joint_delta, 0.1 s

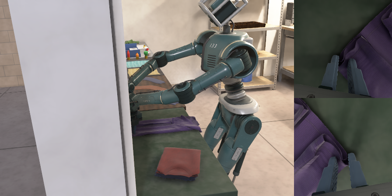R joints 76 14 -103 53 96 -61 -22, 572 -76 816, 2 18 -98, 86 -50 -7, 20. L joints 67 13 -84 51 80 -69 -22, 577 72 816, 3 -20 -98, -85 -51 8, 17. Torso joints 435. Base. Camera 661 1570 1555, -11 -93 -34, -99 14 -5

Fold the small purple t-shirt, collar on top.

R503507489522500508516481 L496509497522494502515483 B500500500
